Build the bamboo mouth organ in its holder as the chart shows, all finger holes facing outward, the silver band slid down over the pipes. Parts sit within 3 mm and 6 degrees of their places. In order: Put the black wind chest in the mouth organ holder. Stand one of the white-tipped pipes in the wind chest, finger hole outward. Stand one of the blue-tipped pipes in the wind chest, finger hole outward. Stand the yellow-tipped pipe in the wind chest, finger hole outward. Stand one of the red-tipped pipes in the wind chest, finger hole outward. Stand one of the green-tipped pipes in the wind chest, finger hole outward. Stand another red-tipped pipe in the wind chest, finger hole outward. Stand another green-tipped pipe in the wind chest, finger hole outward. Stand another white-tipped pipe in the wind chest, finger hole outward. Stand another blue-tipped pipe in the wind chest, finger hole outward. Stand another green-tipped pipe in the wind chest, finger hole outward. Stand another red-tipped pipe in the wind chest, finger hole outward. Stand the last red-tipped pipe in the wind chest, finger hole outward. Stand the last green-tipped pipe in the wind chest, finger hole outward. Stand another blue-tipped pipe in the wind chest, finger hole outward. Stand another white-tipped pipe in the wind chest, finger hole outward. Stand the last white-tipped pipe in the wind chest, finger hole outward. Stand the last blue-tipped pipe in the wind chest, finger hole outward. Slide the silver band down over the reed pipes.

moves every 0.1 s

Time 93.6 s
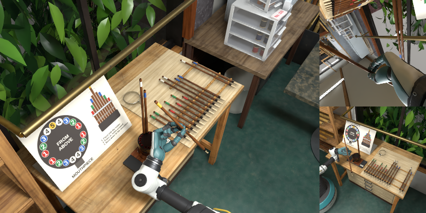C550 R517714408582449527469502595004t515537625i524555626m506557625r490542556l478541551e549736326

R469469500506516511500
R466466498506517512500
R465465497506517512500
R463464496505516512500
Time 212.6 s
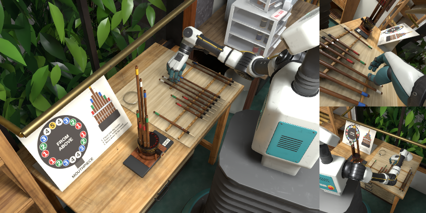C550 R520765520491599489439486422010t515535624i524559625m507561625r490540563l479540557e593717491

R501505498
hold
R501499498
hold
hold
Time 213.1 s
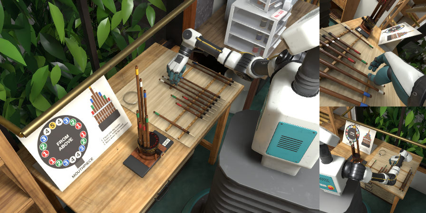C550 R520766519492599489438486422010t515535624i524559625m507561625r490540563l479540557e593717491

R500505499501499501500
R500512499
R500516498
R500515498
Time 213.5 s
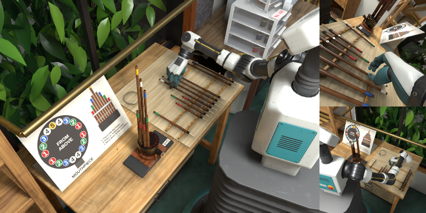C550 R520771519491599489439486422010t515535624i524559625m507561625r490540563l479540557e591718489

R500513498500499500500
R500510498
R500506498
R500502498
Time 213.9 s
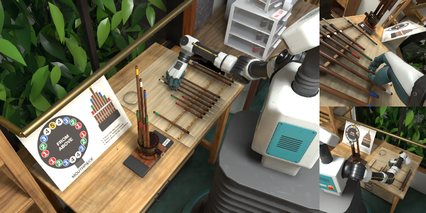C550 R519777519491599489440486421010t515535624i524559625m507561625r490540563l479540557e588718488

R500499499
hold
hold
Rt500502501i500497501m500496501r500500503l500499503
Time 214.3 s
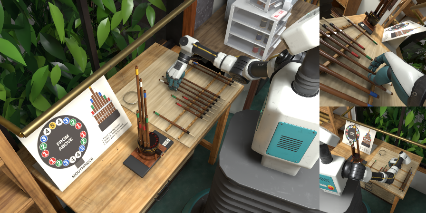C550 R519777519491599489440486421010t515535624i524559625m507561625r490540563l479540557e588718488

hold
Rt500503501i500495500m500495500
Rt500499500i500499499m500493499
Rt500504499i499496499m499497499
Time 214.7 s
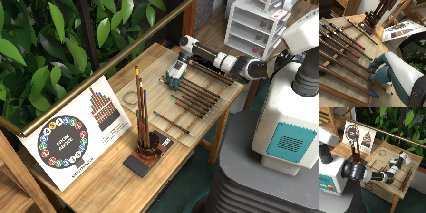C550 R519777519491599489440486421007t515535625i524556626m507556626r490540566l479539560e588718488

Rt501510496i499495498m499497498r500500498l500500498
Rt501516495i498493498m499496497r500500497l501500497
Rt501516495m500494497
Ri498493497r500500497l501501497
